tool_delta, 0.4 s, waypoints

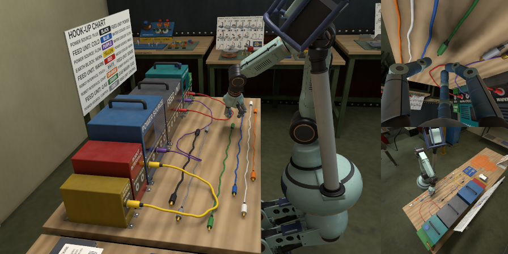R 164 642 1368, -5 90 43, -97 -15 21, 22, tips 0 -37 147, 9 5 146, -8 5 147. Base. Camera 719, -2 46 89, 100 5 0

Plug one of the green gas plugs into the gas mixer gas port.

R505501506501500500501i500500500m500500500 B500500500
